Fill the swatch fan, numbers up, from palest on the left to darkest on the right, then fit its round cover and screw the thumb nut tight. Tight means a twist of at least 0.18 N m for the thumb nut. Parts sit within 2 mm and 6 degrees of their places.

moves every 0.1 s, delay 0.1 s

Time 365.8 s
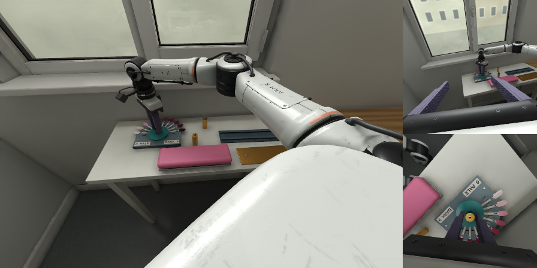C544 R450606361500600500426500567035e520534335 L414525243504532594600498496128e394575162 E460545

R500500500500449500500
R500500500500449500500e499498500
R500500500500449500500
R500500500500448500500
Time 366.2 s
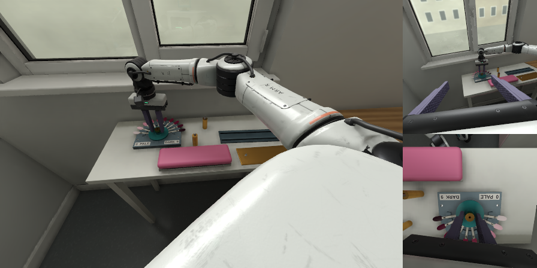C544 R450607361500600500400500496035e520535335 L414526243504532594600498496128e394575162 E460545

R500501500500448500500
R500500500500452500500
R500500500500471500500
R500500500500490500500
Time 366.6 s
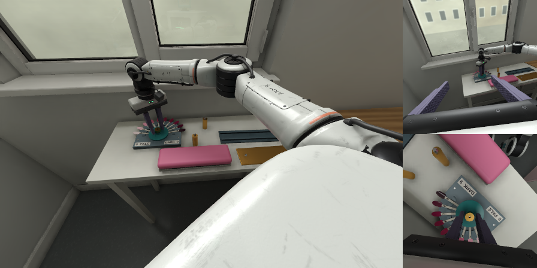C544 R450607361499600500428499431035e520535335 L414526243504532594600498496128e394575163 E460545

hold
R500500500500500499465
hold
hold
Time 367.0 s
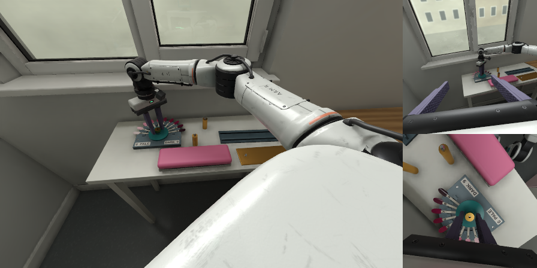C544 R450607361500600500430500428035e520535335 L414526243504532594600498496128e394575162 E460545

hold
hold
hold
R500500499500503501500
R500500499500516501500
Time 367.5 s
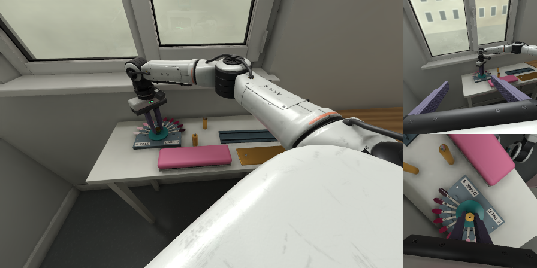C544 R450607362500600500430500428024e520535335 L414526243504532594600498496128e394575162 E460545

R500500499500530500500
R500500499500537500500
R500500499500538500500
R500500500500538500500
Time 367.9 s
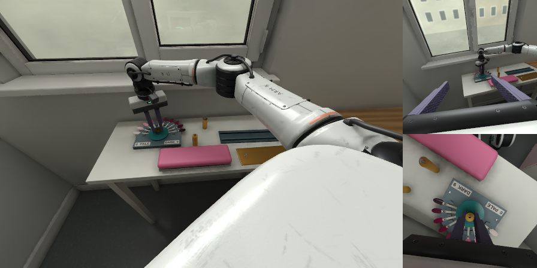C544 R450607362500600500408500460024e520535335 L414526243504533594600498496128e394575162 E460545

R500500500500536500500
R500500500500522500500
hold
R500500499500501500500
